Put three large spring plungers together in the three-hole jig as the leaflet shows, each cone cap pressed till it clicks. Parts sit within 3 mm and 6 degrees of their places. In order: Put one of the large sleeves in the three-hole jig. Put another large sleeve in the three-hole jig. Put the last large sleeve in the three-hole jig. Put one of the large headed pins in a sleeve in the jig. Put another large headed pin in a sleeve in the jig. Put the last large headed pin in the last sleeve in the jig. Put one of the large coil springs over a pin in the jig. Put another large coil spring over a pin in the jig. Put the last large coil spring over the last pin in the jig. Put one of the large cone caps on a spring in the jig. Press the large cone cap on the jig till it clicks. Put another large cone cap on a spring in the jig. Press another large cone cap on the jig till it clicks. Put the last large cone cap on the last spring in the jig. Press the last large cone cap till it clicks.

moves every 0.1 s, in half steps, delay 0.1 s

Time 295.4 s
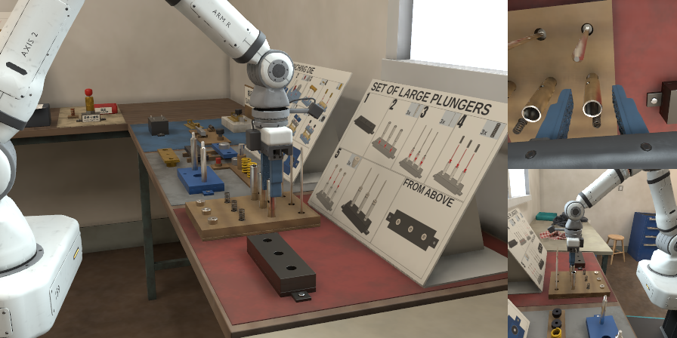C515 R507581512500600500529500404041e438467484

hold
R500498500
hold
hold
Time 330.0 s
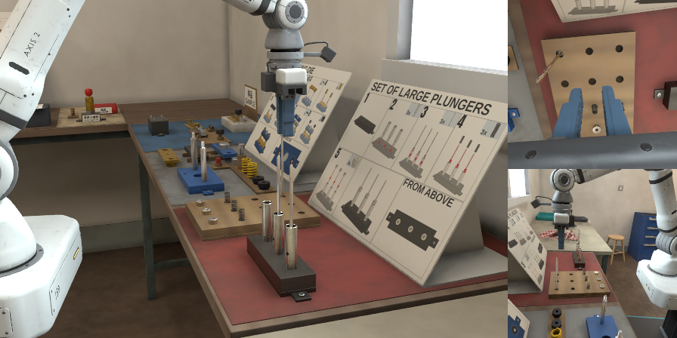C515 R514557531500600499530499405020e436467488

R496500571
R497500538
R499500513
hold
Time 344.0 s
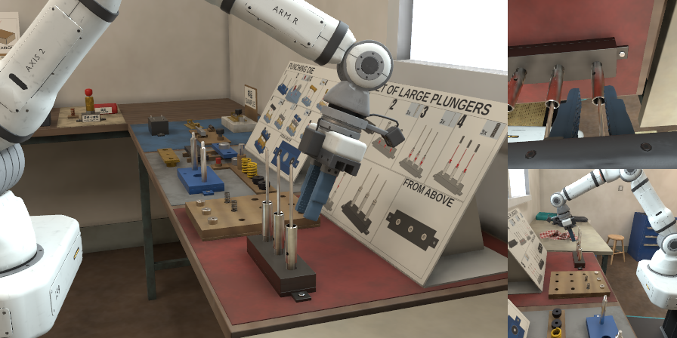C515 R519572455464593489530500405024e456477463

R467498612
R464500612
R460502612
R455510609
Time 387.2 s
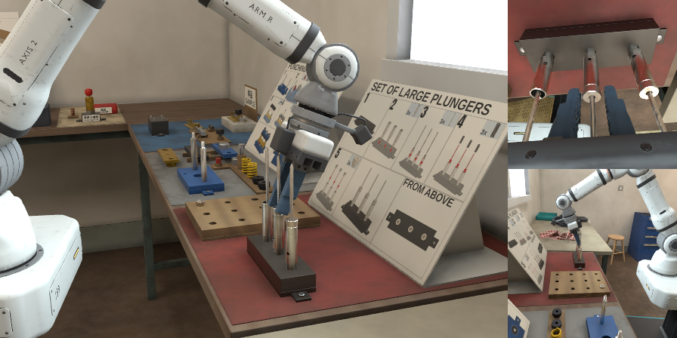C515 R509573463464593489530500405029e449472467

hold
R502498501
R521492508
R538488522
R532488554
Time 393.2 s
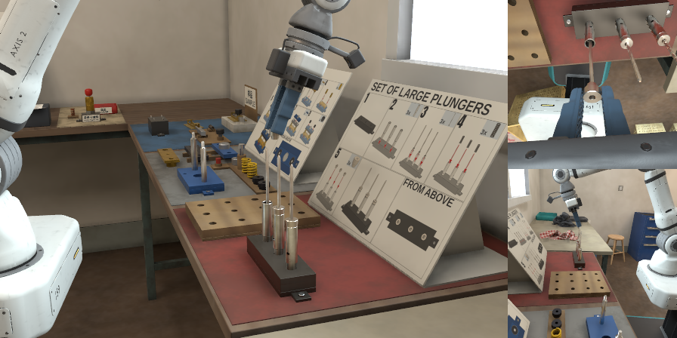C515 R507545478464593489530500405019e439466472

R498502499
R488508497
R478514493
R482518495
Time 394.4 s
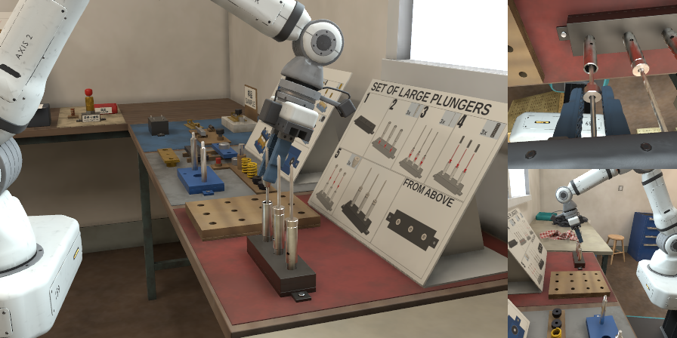C515 R504566477464593489530500405019e444468472

R498530499
R500516500
hold
hold
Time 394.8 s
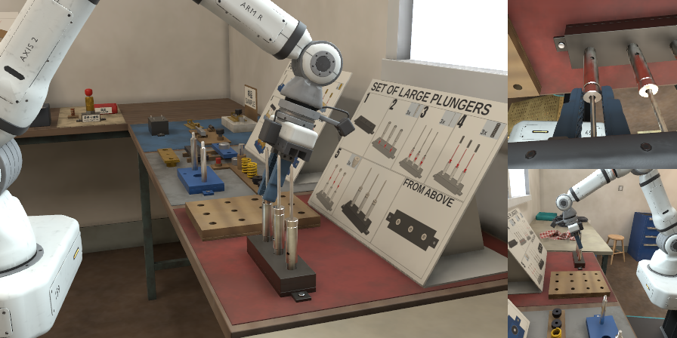C515 R504573477464593489530500405019e446470472

hold
R500500500500500500510
R500500500500500500505
hold
hold
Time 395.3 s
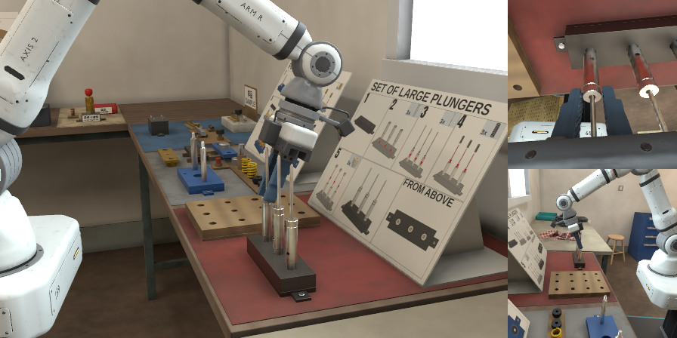C515 R504573477464593489530500405026e446470472

R497498501
R494488498
R490480496
R492482497
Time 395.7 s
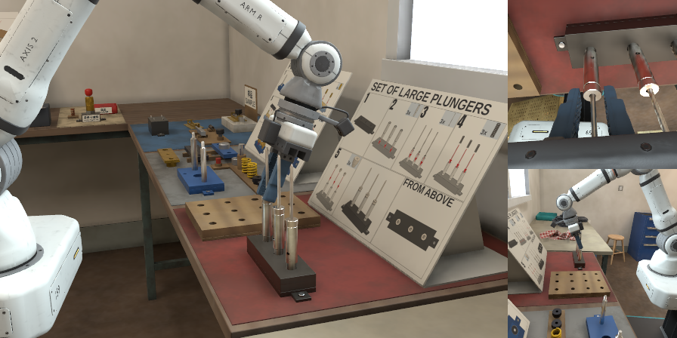C515 R504572477464593489530500405024e445469472

hold
hold
R500500500500500500489
hold
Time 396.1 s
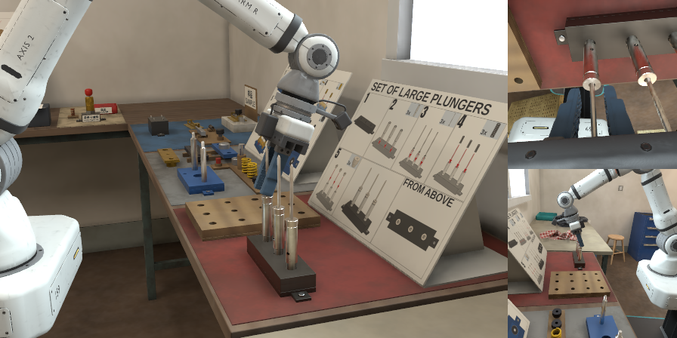C515 R503570476464593489530500405024e444468472

hold
hold
hold
R498504499
R498510499
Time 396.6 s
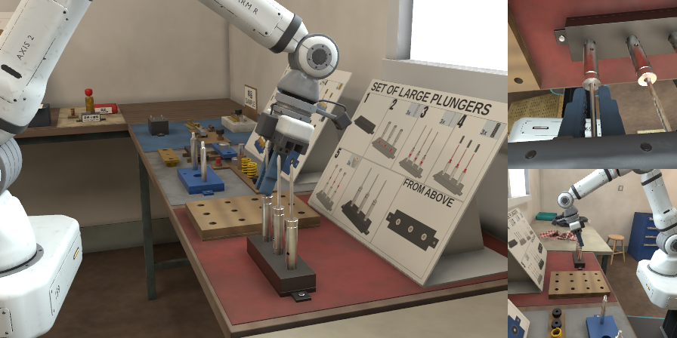C515 R503570476464593489530500405013e444468472

R500518500
R500524500
R500526500
hold
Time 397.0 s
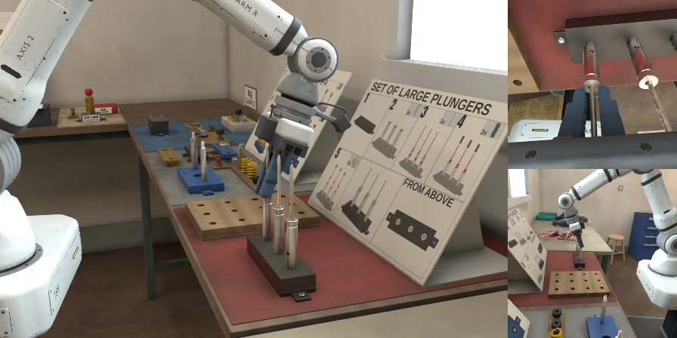C515 R503571476465593489530500405013e445469472

hold
hold
R498510499
R498498499499500502513
R498496499
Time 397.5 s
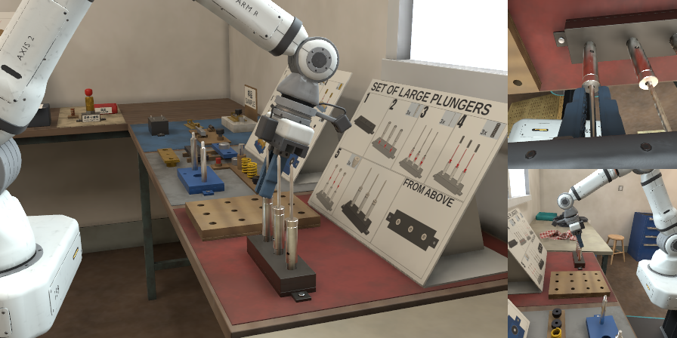C515 R503571476464593489530500405013e445469472

R500496500500500500500
hold
R500498500
hold
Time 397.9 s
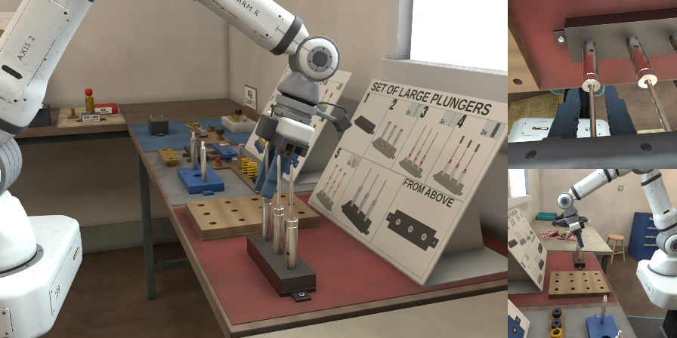C515 R503571476464593489530500405026e444469472

R500500500
R506510502
R510518504
R508514503
R503506502
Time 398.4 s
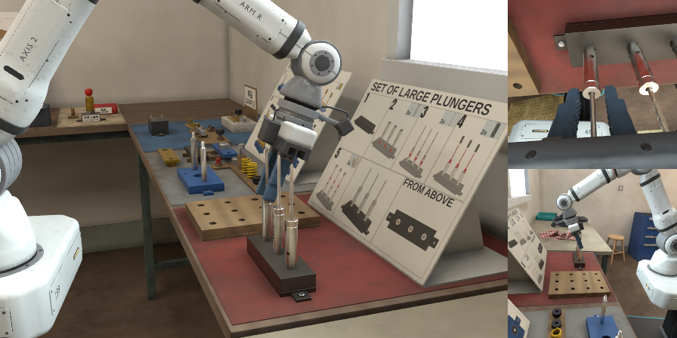C515 R504573477464593489530500405026e446470472

hold
R500500500500500500474
hold
hold
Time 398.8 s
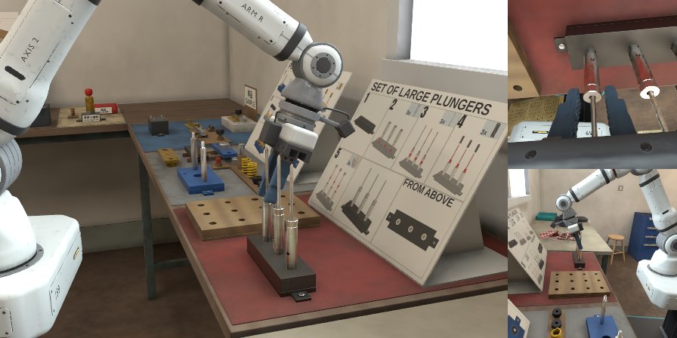C515 R504573477464593489530500405021e446470472

hold
R500498500
R500492500
R500484500
R500486500
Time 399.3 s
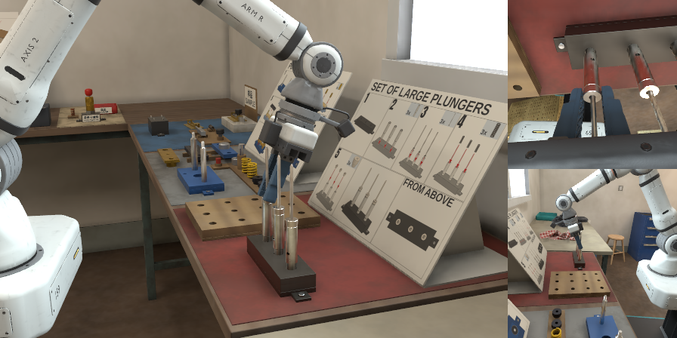C515 R504573477464593489530500405019e446470472

hold
R500498500
hold
hold
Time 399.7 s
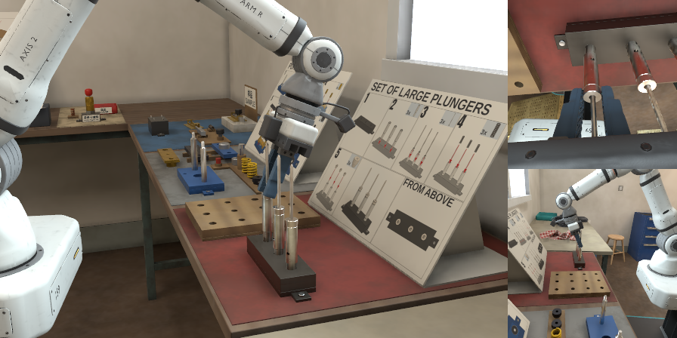C515 R504571477464593489530500405019e446470472

hold
R500508500
R500514500
R500512500
R500504500500500500513
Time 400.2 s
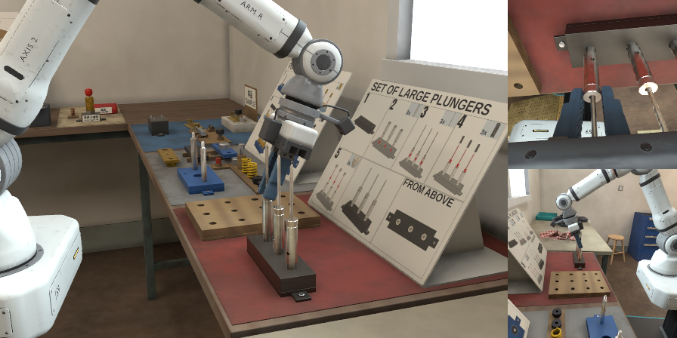C515 R504572477464593489530500405019e446470472

hold
R500500500
hold
R500496500
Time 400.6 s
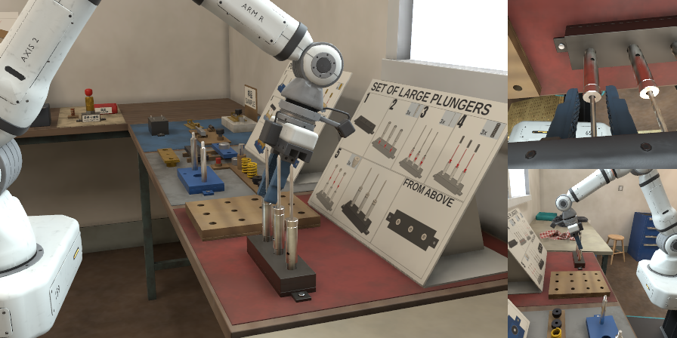C515 R504573477464593489530500405031e447470472

R502478501
R503452502
R506426502
R506410502
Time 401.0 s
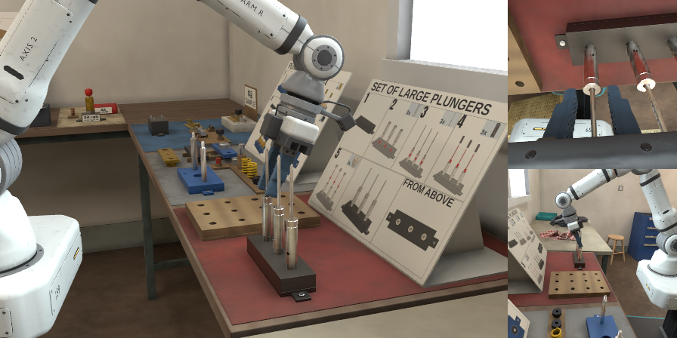C515 R505569477464593489530500405032e445469472

R508400503
R508404503
R508420503
R506444502
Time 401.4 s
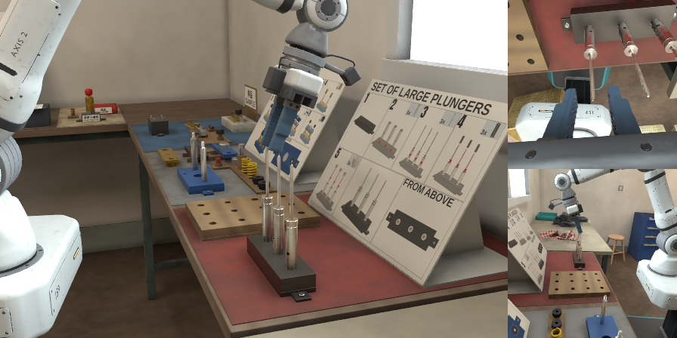C515 R506549477464593489530500405032e440466472

R502470501
hold
hold
hold
